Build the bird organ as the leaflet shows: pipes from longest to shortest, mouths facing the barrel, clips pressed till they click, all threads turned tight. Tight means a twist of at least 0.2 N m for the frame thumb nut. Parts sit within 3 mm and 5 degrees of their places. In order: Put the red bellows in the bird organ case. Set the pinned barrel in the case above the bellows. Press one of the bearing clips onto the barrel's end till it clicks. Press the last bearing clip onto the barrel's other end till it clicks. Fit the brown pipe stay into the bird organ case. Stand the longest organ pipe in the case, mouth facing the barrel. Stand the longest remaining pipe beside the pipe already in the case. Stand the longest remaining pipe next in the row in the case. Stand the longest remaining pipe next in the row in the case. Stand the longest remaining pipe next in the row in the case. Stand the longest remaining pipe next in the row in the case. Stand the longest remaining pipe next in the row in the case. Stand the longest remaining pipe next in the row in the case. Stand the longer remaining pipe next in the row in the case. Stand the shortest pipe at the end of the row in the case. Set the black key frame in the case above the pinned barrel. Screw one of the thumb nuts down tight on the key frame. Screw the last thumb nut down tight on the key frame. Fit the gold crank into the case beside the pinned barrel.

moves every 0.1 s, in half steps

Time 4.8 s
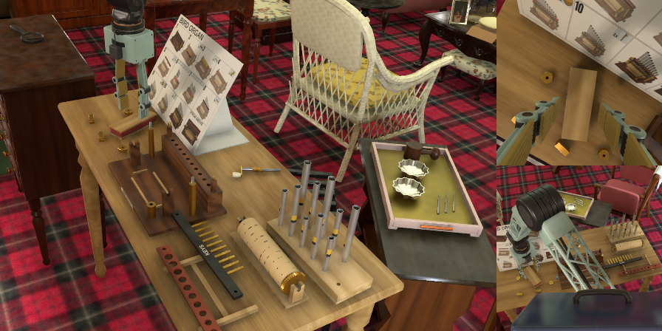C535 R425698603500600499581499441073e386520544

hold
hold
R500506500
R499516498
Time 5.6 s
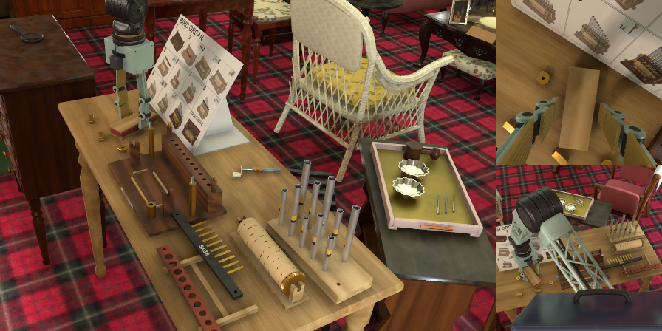C535 R425707603500600500581500441073e388525546

R500516500
R500510500
hold
hold
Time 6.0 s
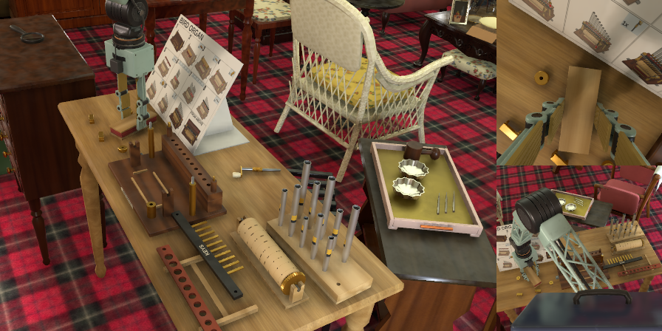C535 R425708603500600500580500441053e389527547

hold
R501484498
R502466494502498501500
R507444477500486500500
R513434460500474500500
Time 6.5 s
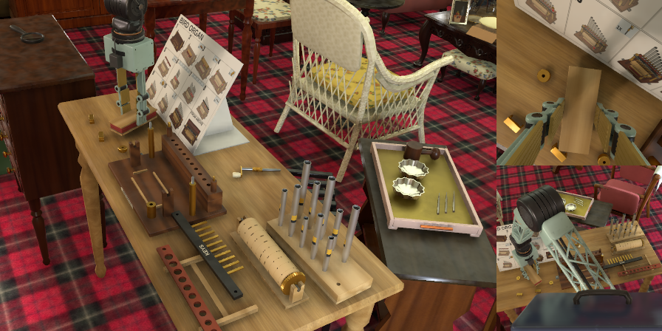C535 R425702601501600500583500444053e388521544

R517422449499466502500
R519416441498462501500
R519416439498462501500
R521418435496462501500
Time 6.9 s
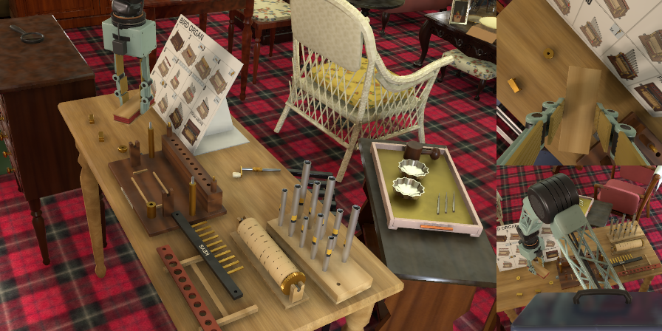C535 R429686590500600502594500467053e386507530

R524428430496462501500
R525442426496460501500
R526456418496462501500
R528468416498462501500
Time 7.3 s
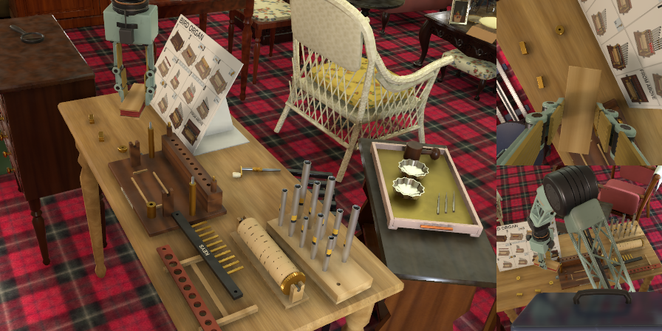C535 R434673574500600501600500495053e386496517

R530482409498462501500
R532492403498462499500
R532498401496462499500
R532500403496462499500
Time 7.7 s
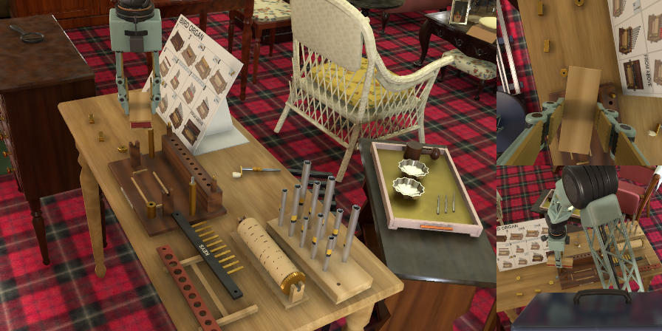C535 R440670555500600502597500523053e390491505

R528508410496462499500
R526518418496464499500
R523534426496472499500
R524550430496482499500
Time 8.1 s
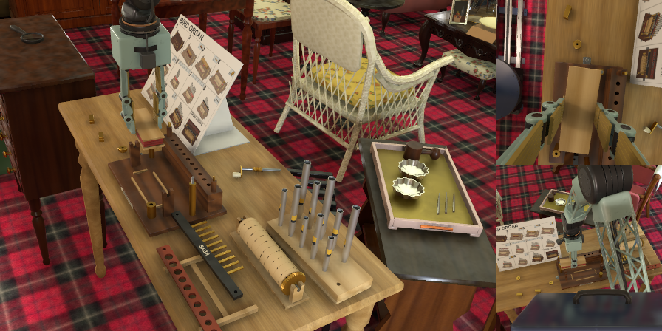C535 R446674537500600501588500547053e396490497

R521574440498492499500
R517588449
R512594460
R509584469
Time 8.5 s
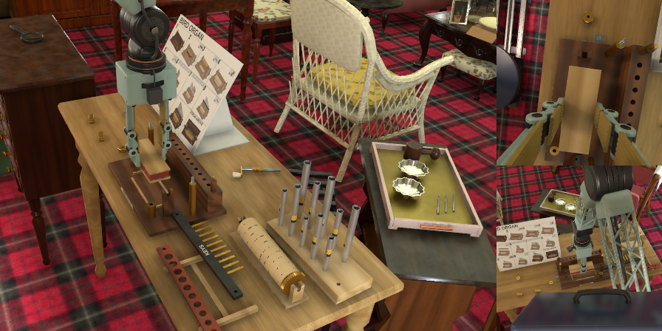C535 R449691526499600501587501550053e409500497

R508562479
R504538487
R500516494
hold
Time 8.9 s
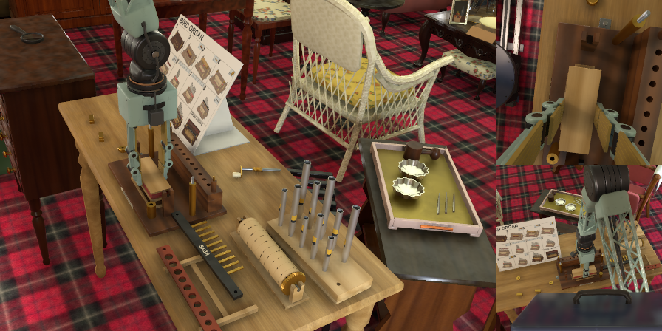C535 R450701523500600500587500550053e415506499

hold
hold
hold
R499502502
R499506502
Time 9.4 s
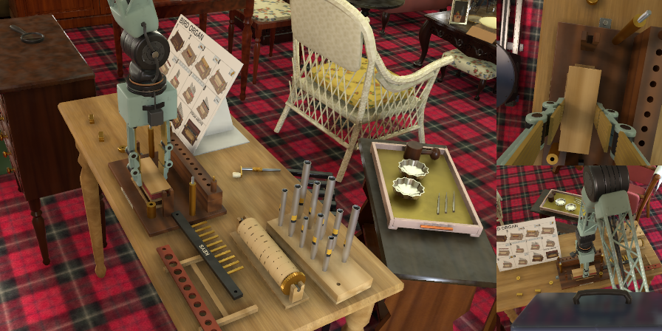C535 R450701523500600500587500550053e415506499

R499510502498500499500
R500510500
R500510500
R500510500
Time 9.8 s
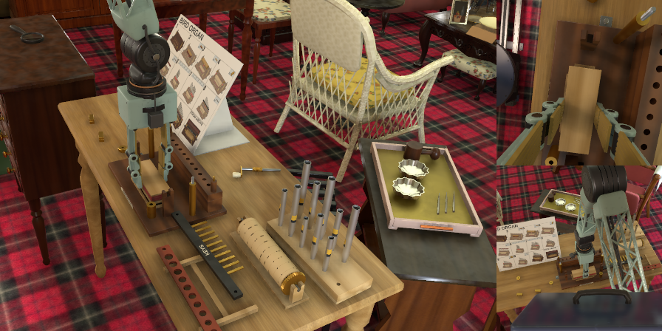C535 R450703523500600499587500550053e416508501

R500510500
R500510500
R500508500
R500506500
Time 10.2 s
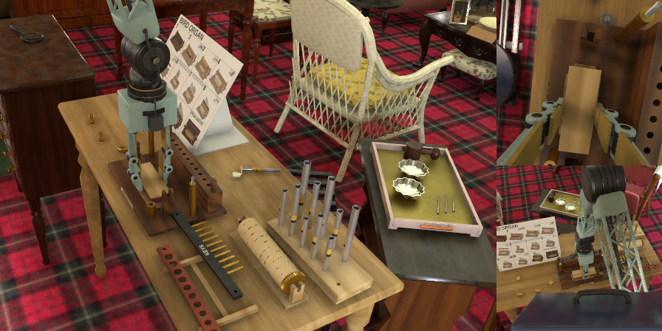C535 R450705523500600499587500550053e417509501

R500500500
hold
hold
hold
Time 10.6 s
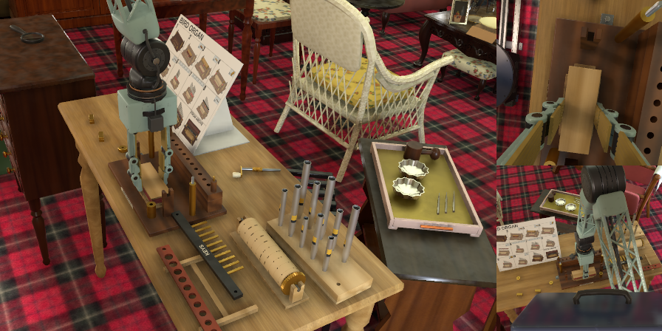C535 R450705523500600499587500550053e417509501

hold
hold
R500500500500500500513
hold
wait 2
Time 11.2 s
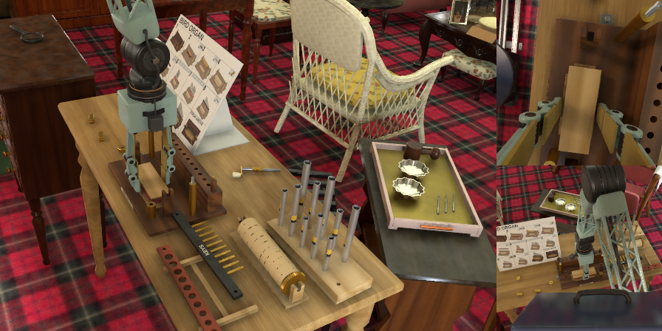C535 R450705523500600499587500550067e417509501

hold
R500488500
R500470500
R503438497
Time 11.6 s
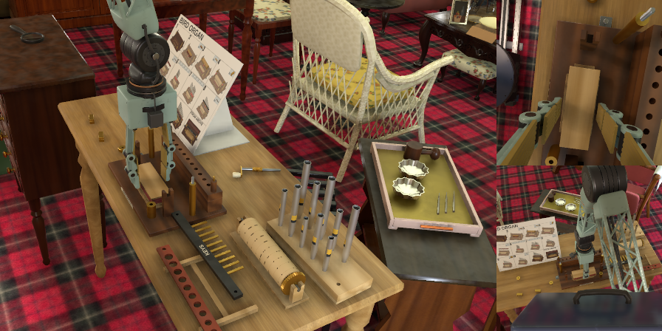C535 R450701523500600499587500550067e415507500

R509412492500500500504
R527406477
R554424457
R575450440
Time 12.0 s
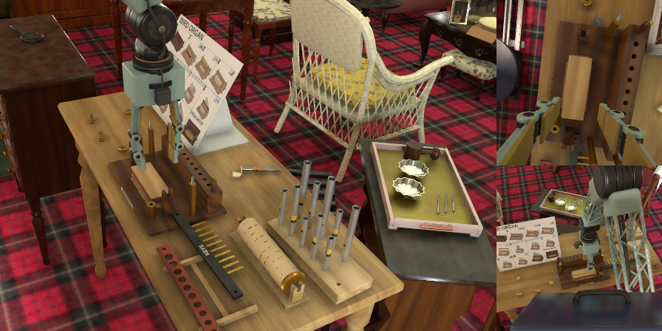C535 R458684517501600500587500550070e408496490

R586468431
R589480428
R592490426
R592492426
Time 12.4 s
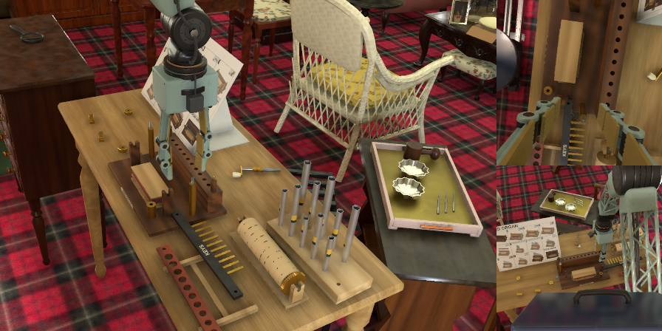C535 R476679502499600500587501550070e415496478

R592496426499500498500
R592502426
R590506424
R592510426
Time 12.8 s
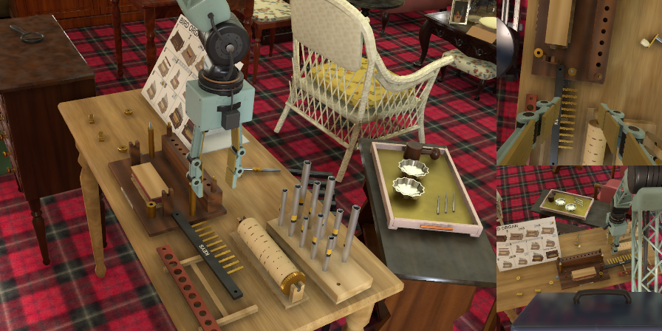C535 R495679487498600501587501550070e425501467

R589516428
R591524428
R589530430
R584532432
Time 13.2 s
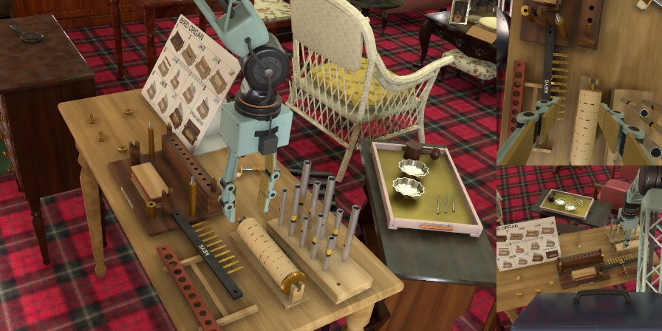C535 R513684473498600501587501550070e436510458

R576534438
R557528452
R540520468
R521510483
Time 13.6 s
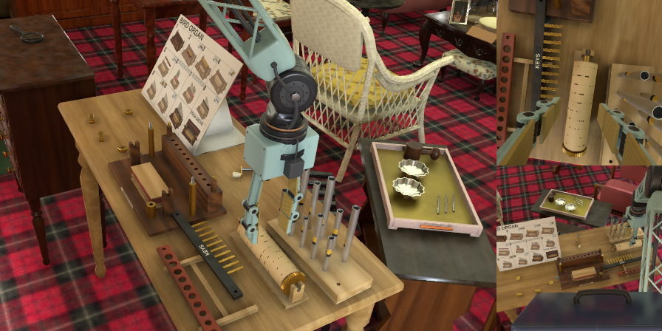C535 R524689464499600500587501550070e444519452

hold
hold
hold
R500504500
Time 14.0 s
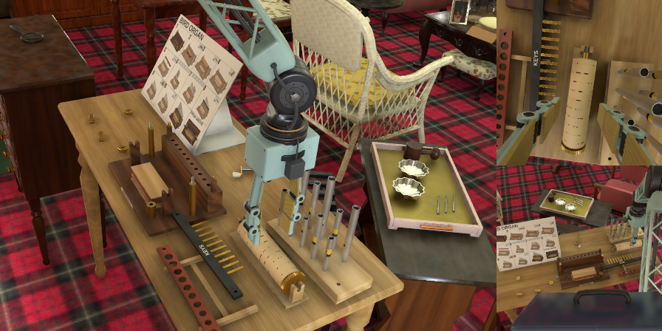C535 R524689463500600500587500550070e444519452

R500514500
R500524500
R499538502
R498546499
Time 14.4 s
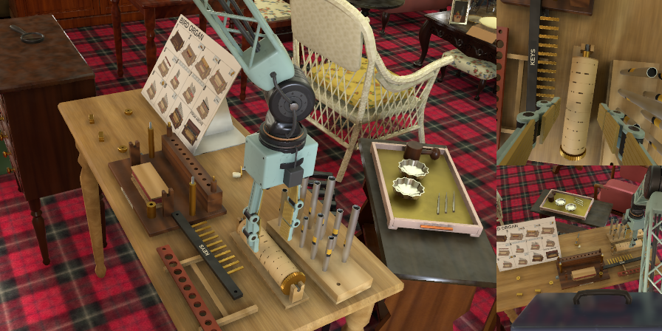C535 R524695463500600500587500550070e446521452

R500550500
R500546500
R500536500
R500526500501498498475
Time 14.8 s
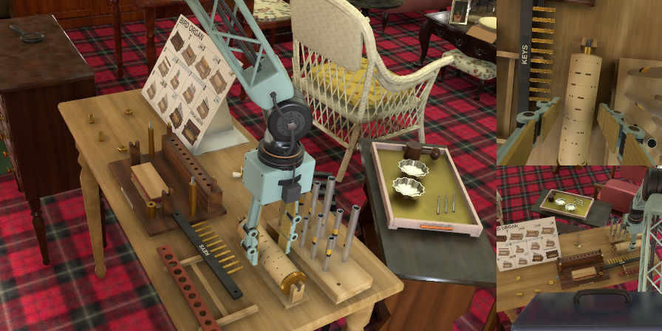C535 R525704463500600500587500550070e450528453

R500512500
R500508500
hold
hold
hold
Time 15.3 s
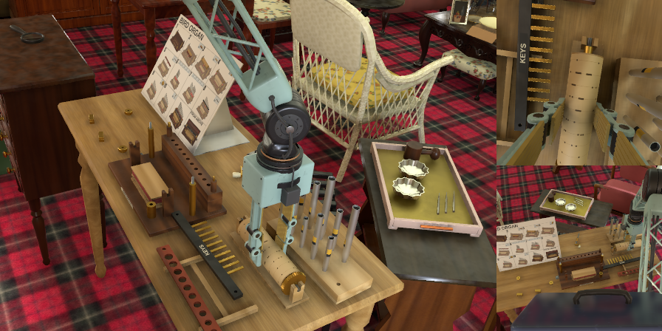C535 R525705463500600500586500551050e451528453

R498482499
R498460501
R495424505
R488400511
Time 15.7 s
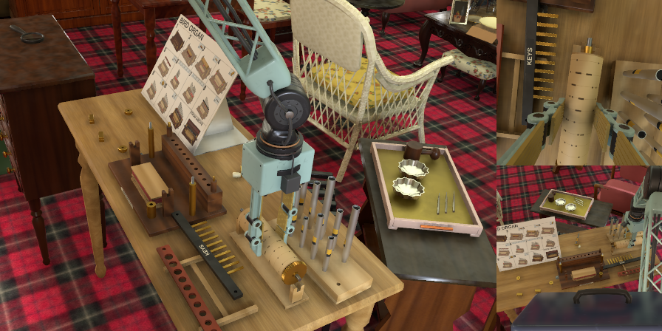C535 R524695464501600500586499550050e447523452

R465402527
R443420548
R424448562
R416460568
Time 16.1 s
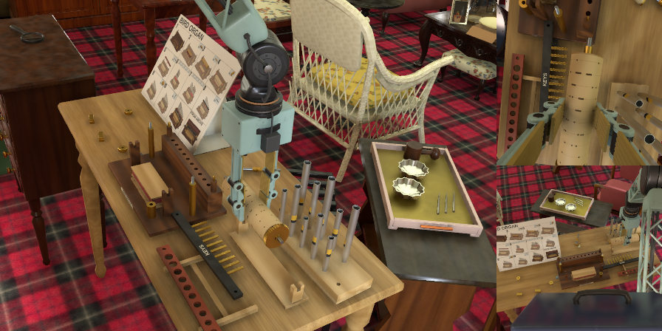C535 R511680474502600500586498550050e435508457

R413470571
R413470571
R411470570
R414470569
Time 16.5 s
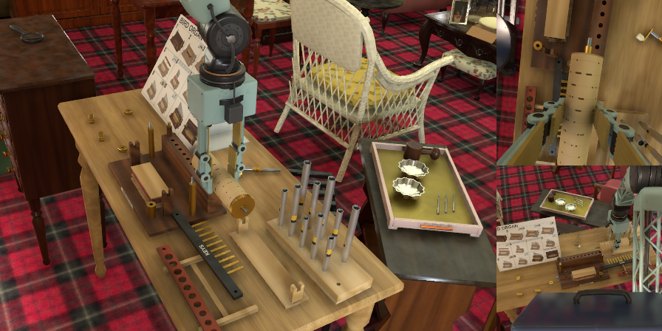C535 R493674488502600499586498550050e422499466

R413470571
R413470571
R413468571
R413468571
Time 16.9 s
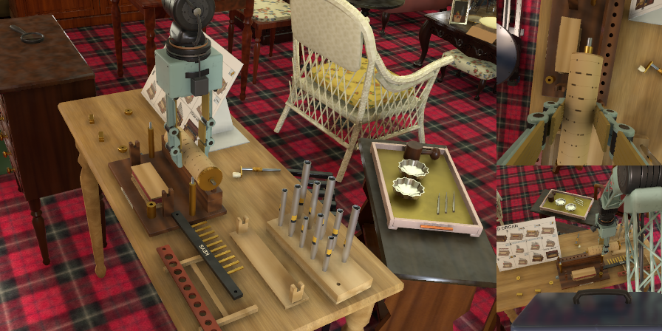C535 R475668503502600499586499550050e410490474

R413470571
R413474571
R413490571
R418512568
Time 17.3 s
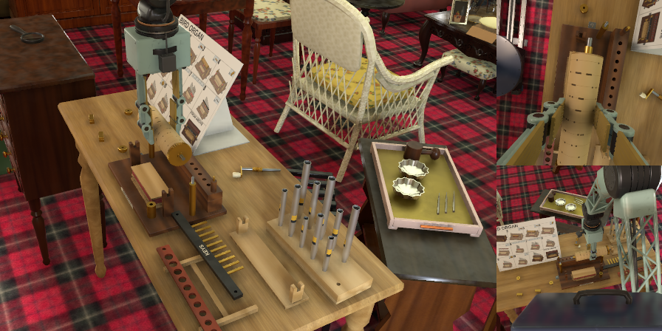C535 R457664517502600499586499550050e397485481

R438554551
R462588533
R484604514
R497594503503502503500
